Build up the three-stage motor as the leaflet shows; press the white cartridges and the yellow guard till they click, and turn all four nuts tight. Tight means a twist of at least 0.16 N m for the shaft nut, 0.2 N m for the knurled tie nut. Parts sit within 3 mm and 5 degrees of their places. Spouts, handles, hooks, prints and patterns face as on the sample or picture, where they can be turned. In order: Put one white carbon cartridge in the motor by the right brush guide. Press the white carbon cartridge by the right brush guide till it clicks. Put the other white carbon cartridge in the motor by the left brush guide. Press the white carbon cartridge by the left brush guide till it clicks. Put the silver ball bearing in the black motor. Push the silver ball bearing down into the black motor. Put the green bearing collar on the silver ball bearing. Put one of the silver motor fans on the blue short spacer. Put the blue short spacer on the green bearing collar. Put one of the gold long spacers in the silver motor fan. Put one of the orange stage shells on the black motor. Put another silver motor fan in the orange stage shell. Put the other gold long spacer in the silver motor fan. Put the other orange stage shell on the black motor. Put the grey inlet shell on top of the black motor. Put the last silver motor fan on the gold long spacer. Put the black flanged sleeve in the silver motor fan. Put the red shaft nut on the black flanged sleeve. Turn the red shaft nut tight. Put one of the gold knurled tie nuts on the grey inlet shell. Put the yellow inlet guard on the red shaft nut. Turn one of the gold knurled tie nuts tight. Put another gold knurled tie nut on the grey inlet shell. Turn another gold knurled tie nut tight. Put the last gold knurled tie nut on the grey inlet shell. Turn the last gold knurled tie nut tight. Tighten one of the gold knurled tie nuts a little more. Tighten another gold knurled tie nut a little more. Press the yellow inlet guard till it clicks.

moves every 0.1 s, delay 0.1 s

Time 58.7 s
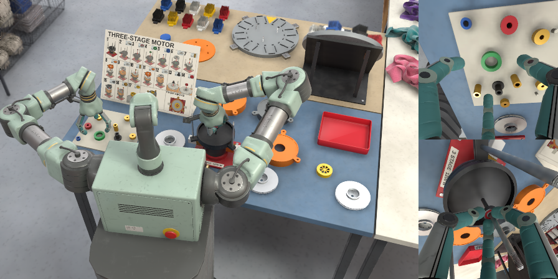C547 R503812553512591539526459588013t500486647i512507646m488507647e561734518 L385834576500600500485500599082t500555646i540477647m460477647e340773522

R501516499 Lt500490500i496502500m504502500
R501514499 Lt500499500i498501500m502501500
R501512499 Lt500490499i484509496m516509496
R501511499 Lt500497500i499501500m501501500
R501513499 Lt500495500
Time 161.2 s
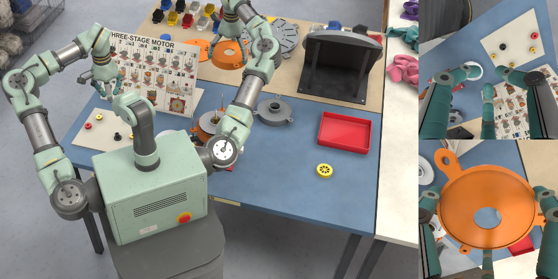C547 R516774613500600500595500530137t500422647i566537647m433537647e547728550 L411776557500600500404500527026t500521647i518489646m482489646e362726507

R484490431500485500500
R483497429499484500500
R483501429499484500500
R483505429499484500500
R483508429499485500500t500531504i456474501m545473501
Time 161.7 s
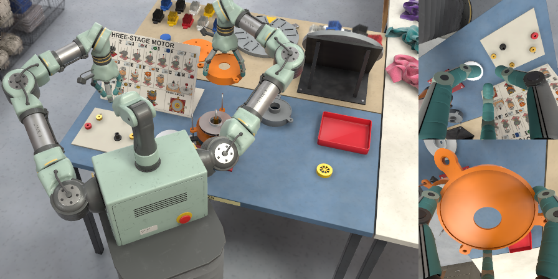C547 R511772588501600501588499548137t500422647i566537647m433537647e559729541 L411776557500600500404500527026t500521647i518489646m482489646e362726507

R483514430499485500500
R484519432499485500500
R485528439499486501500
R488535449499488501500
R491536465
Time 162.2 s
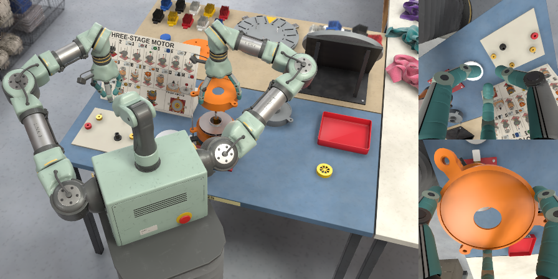C547 R504781560500600501575499566137t500422647i566537647m433537647e569736536 L411776557500600500404500527026t500521647i518489646m482489646e362726507

R495532480
R497520491
R499510497
Ri457473501
hold
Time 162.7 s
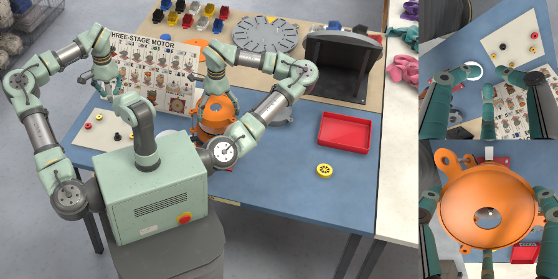C547 R503790555500600500573500569137t500422647i566537647m433537647e570741536 L411776557500600500404500527026t500521647i518489646m482489646e362726507

R499498498
hold
R499500499500499500500
R500504500
R500507500500498500500t499530504m544472501
R500508500
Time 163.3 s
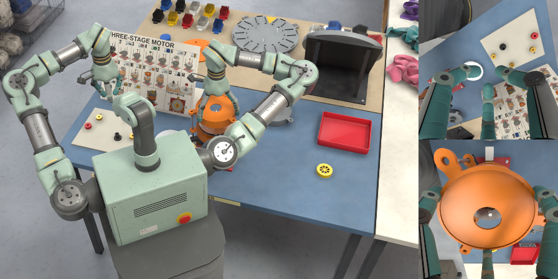C547 R503791555500600500572500569137t500422647i567536647m433537647e570741536 L411776557500600500404500527026t500521647i518489646m482489646e362726507

R500506499
hold
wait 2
Rt499531504i458474501
hold
hold
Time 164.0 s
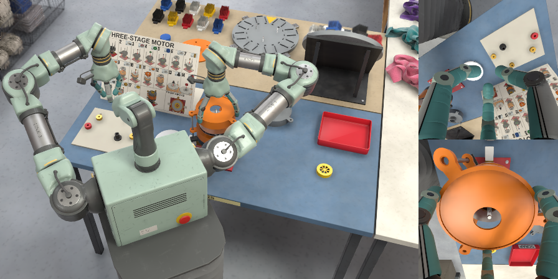C547 R503793556500600500571500570137t500422647i566536647m433536647e570742536 L411776557500600500404500527026t500521647i518489646m482489646e362726507

R500499498
R499496498
R499494498
R499491498
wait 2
Rt499532505i459473501m543472501
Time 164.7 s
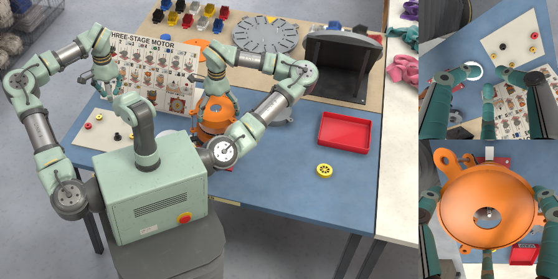C547 R503791556500600500572500570137t500422647i567536647m433536647e570741536 L411776557500600500404500527026t500521647i518489646m482489646e362726507

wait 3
R499498499t499535504i456473500m544471500
hold
R499499499t499536505m545470500
hold
Rt499534505
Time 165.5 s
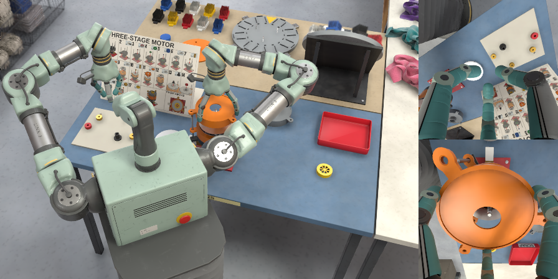C547 R503791556500600500571500570137t500421647i567535647m433536647e570741536 L411776557500600500404500527026t500521647i518489646m482489646e362726507

hold
Rt499535505
Rt499536505
R500499499
R501502499
R502504499500501500500
R501506499
R500505498
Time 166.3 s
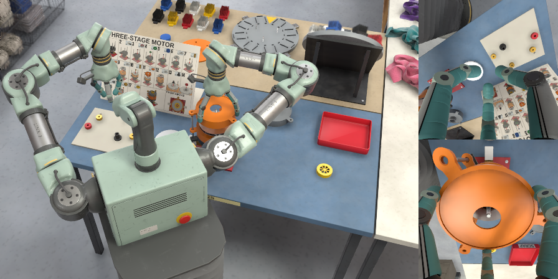C547 R504792556500600500572500570137t500421647i567535647m433535647e570741536 L411776557500600500404500527026t500521647i518489646m482489646e362726507

R500503498
Rt499537504i456472500m545469499
hold
R500500497500500500500
Rt499535504
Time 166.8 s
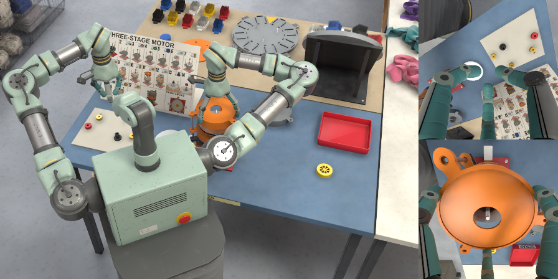C547 R504793556500600500572500569137t500421647i567535647m433536647e571742536 L411776557500600500404500527026t500521647i518489646m482489646e362726507

R500500497
R500507497
R500517497t499535505i457472501m544469500
R500527497
R500532497
R500529497t499537504
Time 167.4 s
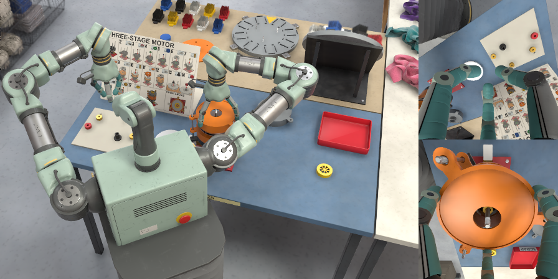C547 R504799556500600500572500569137t500421647i567535647m433536647e571744536 L411776557500600500404500527026t500521647i518489646m482489646e362726507

R500521497t499539504i455472500m546467499
R500511497t499540504i454471500m547467499
Rt499538504m547467498
hold
Rt499537504i455472500m545467499
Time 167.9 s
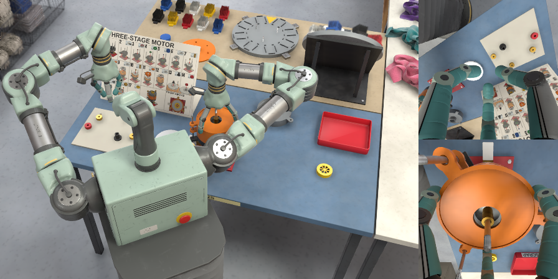C547 R504806556500600500572500569138t500421647i567535647m433536647e571748537 L411776557500600500404500527026t500521647i518489646m482489646e362726507

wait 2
Rt500518504i478486504m523483504
R500498497500499500500t500501500i500500501m500500501
R500489497t500499500i501501500m499501500
R500476497500500500500t500497500i502501500m498501500
R499455498t500497500i502501500m497501500
R501441500t500495498i504503499m495503498e496474497
R511441509501503500500t500497499i503504499m496504499
R524452519500506500500m498503498
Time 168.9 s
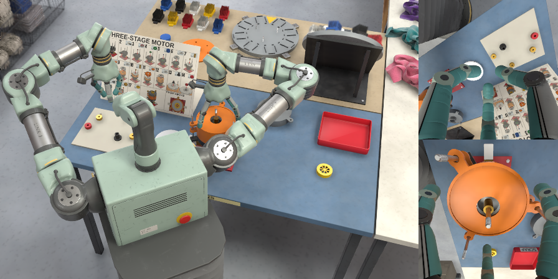C547 R504796556500600500572500569142t500416646i572538646m429538647e571744536 L411776557500600500404500527026t500521647i518489646m482489646e362726507

R538472531500510500500i500502499m499503499
R548491540500512500500 L500499499
R553507544500513499500i500501500
R554519544500514499500
R551529542500514499500i500501500
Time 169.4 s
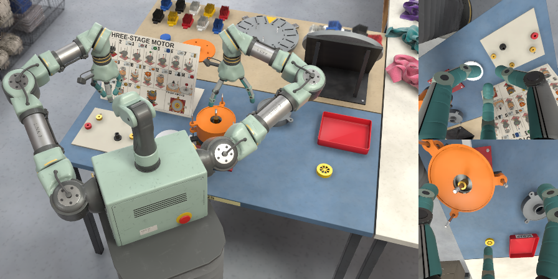C547 R518785569499600500580501560142t500415645i573542645m427542645e575743530 L411776557500600500404500527026t500521647i518489646m482489646e362726507

R548537540501515499500
R546542538501515499500
R545544537501515499500
R545545536501514499500
R544546536501514499500
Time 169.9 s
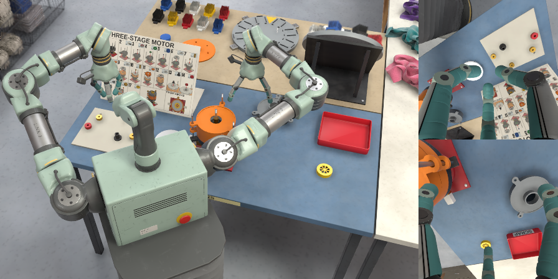C547 R540801587500600499591501541142t500415645i573542645m427542645e578751529 L411776557500600500404500527026t500521647i518489646m482489646e362726507

R544545536501514500500
R543545536501515500500
R543544536501515500500
R541543534501515499500e478507528
R535536529501514499500
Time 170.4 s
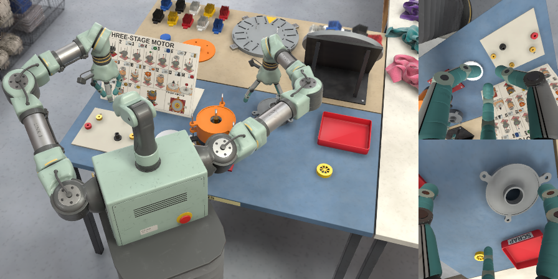C547 R556818601499600499597501523142t500415645i573543645m427542645e575754533 L411776557500600500404500527026t500521647i518489646m482489646e362726507

R526526521501513499500
R515514512501510500500
hold
R501500501501502500500
hold
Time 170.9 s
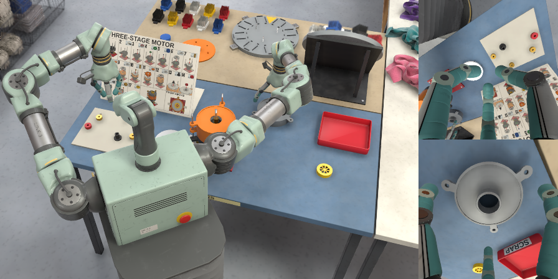C547 R566830610500600499600500507142t500415645i573543645m427542645e569757540 L411776557500600500404500527026t500521647i518489646m482489646e361726506

hold
R499498498
Rt500511501i493496501m507496501
R499498498500499500500t500515501i490494501m510494501
Rt500512501m509495501
Rt500509500i489493500m511493500
